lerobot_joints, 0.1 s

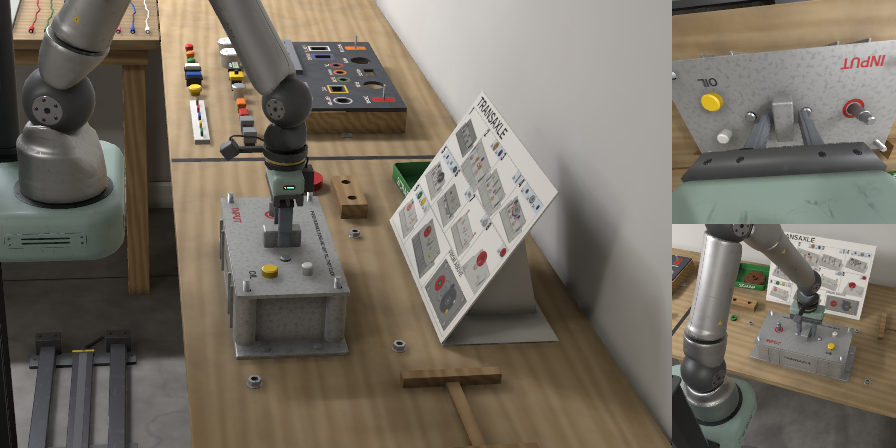R joints 16 21 -14 126 9 34 -37, 392 -186 119, 1 0 -100, -1 100 0, 40. Torso joints 577. Camera 172 -1766 957, 17 87 -46, 99 -16 6
{"j1.pos": 16.1, "j2.pos": 20.6, "j3.pos": -13.6, "j4.pos": 126.2, "j5.pos": 8.9, "j6.pos": 33.8, "j7.pos": -36.6, "grip.pos": 37, "t1.pos": 576.8}

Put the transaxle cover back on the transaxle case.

{"j1.pos": 16.1, "j2.pos": 20.6, "j3.pos": -13.5, "j4.pos": 126.3, "j5.pos": 8.9, "j6.pos": 33.8, "j7.pos": -36.7, "grip.pos": 39, "t1.pos": 576.9}
